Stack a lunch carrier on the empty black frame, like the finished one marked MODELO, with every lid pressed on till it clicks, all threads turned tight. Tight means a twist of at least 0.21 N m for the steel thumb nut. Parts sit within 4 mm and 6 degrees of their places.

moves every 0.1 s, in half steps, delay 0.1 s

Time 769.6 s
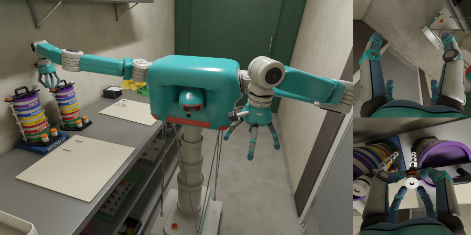C528 R318602528500600498589501545035t500475623i528500623m500524623r476500623e377556488 L556591372501600501405500531126t500573623i573500623m500427623r427500623e621561391

R500496500501392504500
R502496501501392504500
R501498502501394504500
R501498502501394502500i499500500e503488503
R499500504501394502500
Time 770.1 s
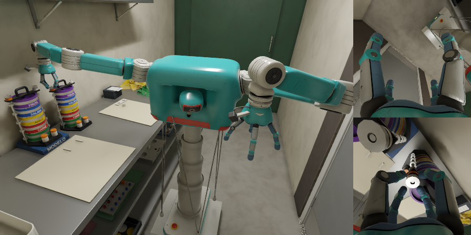C528 R318602528500600498510502599034t500475623i525500623m500523623r476500623e378554488 L556591372501600501405500531126t500573623i573500623m500427623r427500623e621561391

R499500502499392504500
R500498500499392504500
R500496500501392504500e503488503
R501498502501394504500
R501498502501394504500
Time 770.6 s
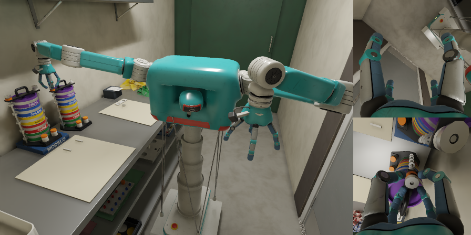C528 R318602528499600497421501562035t500475623i524500623m500524623r476500623e378551489 L556591372501600501405500531126t500573623i573500623m500427623r427500623e621561391

R501498502502394501500e502488506
R501498502501392504500
R499500504501392504500r498500501
R499498502501394504500
R500496500501394504500e502486508
